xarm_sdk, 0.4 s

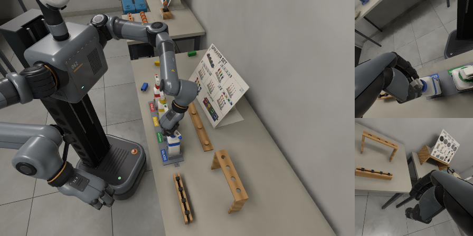R 470 -469 1084, 0 0 -100, 100 0 0, 28, tips 16 24 123, 26 69 124, 6 69 124, -13 40 66. L 554 -86 973, 15 19 -97, 61 75 24, 18, tips 17 -29 124, 25 -63 125, 6 -62 125, -13 -41 57. Base. Camera 763 -617 1720, -21 61 -76, 94 33 0
right.set_servo_cartesian([470.5, -469.4, 1084.1, 180.0, 0.0, 89.7])
right.set_gripper_position(249)
right.move_thumb(16.3, 24.4, 123.3)
right.move_index(25.5, 69.0, 124.3)
right.move_middle(5.6, 69.2, 124.1)
right.move_ring(-13.1, 40.2, 66.4)
left.set_servo_cartesian([553.8, -85.6, 973.4, 165.9, -0.3, 141.1])
left.set_gripper_position(156)
left.move_thumb(16.9, -28.6, 123.8)
left.move_index(25.0, -63.4, 124.6)
left.move_middle(5.6, -61.9, 124.5)
left.move_ring(-13.4, -41.4, 56.7)
base.move(0.0, 0.0, 0.0)

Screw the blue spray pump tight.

right.set_servo_cartesian([470.1, -469.5, 1084.2, 180.0, 0.0, 89.7])
right.move_thumb(16.5, 24.5, 123.3)
right.move_index(25.1, 69.2, 124.2)
right.move_middle(5.6, 69.1, 124.0)
right.move_ring(-13.2, 40.2, 66.2)
left.set_servo_cartesian([555.1, -84.8, 990.4, 165.5, -0.1, 172.0])
left.set_gripper_position(325)
left.move_thumb(16.9, -19.4, 123.8)
left.move_index(26.1, -73.1, 124.6)
left.move_middle(5.6, -73.6, 124.7)
left.move_ring(-13.4, -39.4, 63.0)
